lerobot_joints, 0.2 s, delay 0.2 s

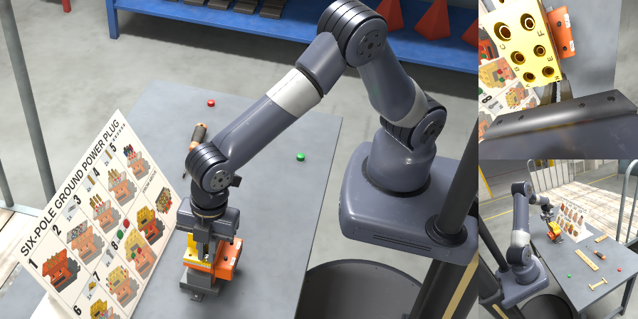R joints -48 45 74 3 58 136, 408 397 962, 0 6 -100, -100 -1 0, 10. Torso joints 541. Base. Camera 187 1100 1893, 17 -72 -68, -96 -27 4
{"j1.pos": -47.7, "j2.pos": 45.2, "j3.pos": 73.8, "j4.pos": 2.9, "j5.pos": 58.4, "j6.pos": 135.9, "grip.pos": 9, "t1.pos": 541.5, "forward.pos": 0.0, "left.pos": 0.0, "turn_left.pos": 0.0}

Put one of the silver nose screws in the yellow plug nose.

{"j1.pos": -47.5, "j2.pos": 45.4, "j3.pos": 74.0, "j4.pos": 3.0, "j5.pos": 58.0, "j6.pos": 135.7, "grip.pos": 6, "t1.pos": 541.5, "forward.pos": -0.1, "left.pos": 0.0, "turn_left.pos": 0.0}
